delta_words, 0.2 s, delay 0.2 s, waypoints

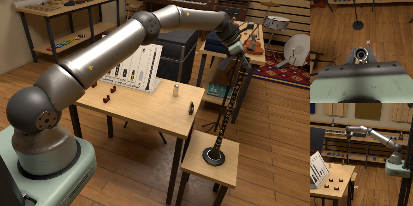R 421 367 831, 67 72 -18, -26 0 -97, 31. Base. Camera 1467, 4 58 81, 100 -6 0

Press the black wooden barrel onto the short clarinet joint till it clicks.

R left 1 down 1 tipaway 0 open 22 B500500500
